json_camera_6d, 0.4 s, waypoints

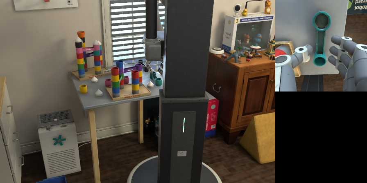R 129 -148 2012, 1 91 42, 97 -12 23, 43, tips 0 -34 176, 30 32 178, 0 32 179, -30 32 178. Base. Camera 1526, -1 -91 -42
{"arm": {"position": [0.129, -0.148, 2.012], "rotation": [-0.255, -0.406, 0.878, 0.967, -0.119, 0.225], "gripper": 0.043, "thumb": [0.000, -0.034, 0.176], "index": [0.030, 0.032, 0.178], "middle": [0.000, 0.032, 0.179], "ring": [-0.030, 0.032, 0.178]}, "base": [0.000, 0.000, 0.000]}

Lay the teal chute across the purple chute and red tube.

{"arm": {"position": [0.128, -0.115, 2.026], "rotation": [-0.255, -0.406, 0.878, 0.967, -0.120, 0.226], "gripper": 0.037, "thumb": [0.000, -0.030, 0.176], "index": [0.030, 0.027, 0.178], "middle": [0.000, 0.027, 0.179], "ring": [-0.030, 0.028, 0.178]}, "base": [0.000, 0.000, 0.000]}
